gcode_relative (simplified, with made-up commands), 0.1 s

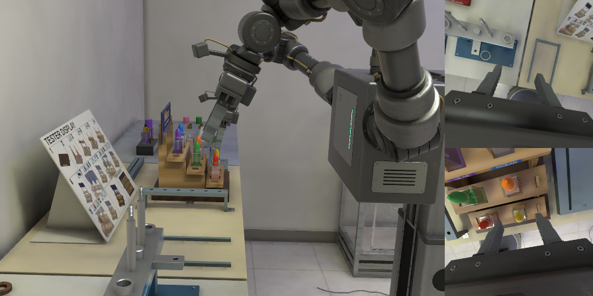R 457 -395 151, 21 0 -98, 1 -100 0, 60. L 458 289 332, 42 0 -91, 0 -100 0, 62. Base. Camera 416 1228 529, 2 -97 -24, -100 -2 2

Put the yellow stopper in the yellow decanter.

T1 G91 G1 X-1.9 Y-0.1 Z23.3 A-0.1 B-2.7 C0.0 S75.3
